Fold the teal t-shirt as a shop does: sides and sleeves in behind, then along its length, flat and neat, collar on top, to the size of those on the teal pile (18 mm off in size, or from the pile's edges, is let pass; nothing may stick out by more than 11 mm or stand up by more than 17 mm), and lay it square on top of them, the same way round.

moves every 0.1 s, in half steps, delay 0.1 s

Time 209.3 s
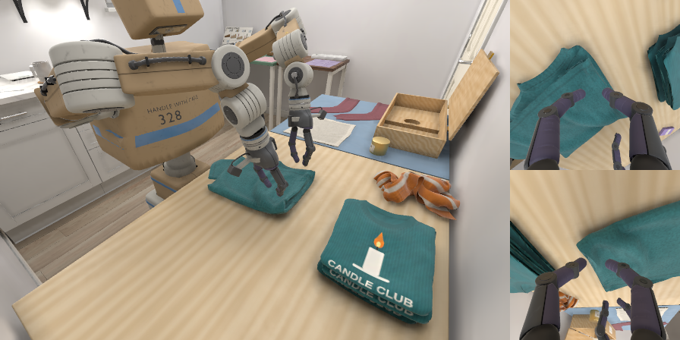C534 R510593368530595513448505585025t500481646i500522647e438520342 L533593400508595471535470411021t500517647i500479647e528513474

R458490501512530499500t500506500i500495500 L466488500497530488500t500493500i500506500
R456490503512532497500t500506500i500495500 L464490500497530486500t500493500i500506500
R456492503512532497500t500506500i500495500 L462492498497530486500t500493499i500506499
R456494503512532499500t500506500i500495500 L460494498497530488500t500494499i500506499
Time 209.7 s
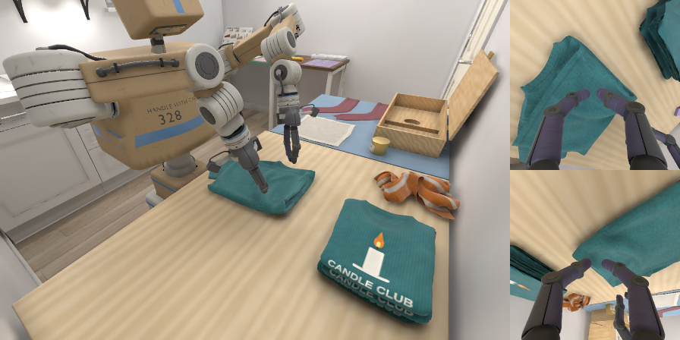C534 R502592368535593514468498595011t500488646i500516647e430522334 L526591400511594467512466407005t500508647i500486647e527510475

R460494506512530499500t500506500i500495500 L462494498497530488500i500505500
R463496508512530499500t500505500i500495500 L464494500497528488500i500504500
R465498508512528499500i500495500 L468496500497526488500i500505500
R465500508512528499500i500494500 L468500498499526490500i500505500
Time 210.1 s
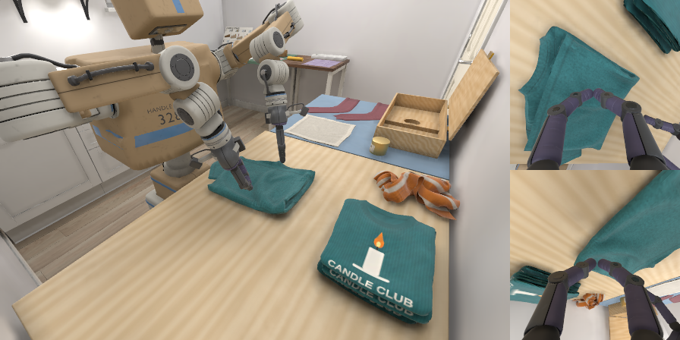C534 R494591369539591513489490599000t500495646i500511647e424524329 L519591399512592462490463407000t500505646i500491647e526508475

R465500510510528499500i500494500 L466502498499526490500t500497499i500504498
R467502510510528499500t500502499i500498499 L464502498497526490500t500496498i500506497
R469504512510526499500t500505498i500494497 L464504498497526488500
R469506512510526499500t500504498e485502491 L466506498497526488500e491496487
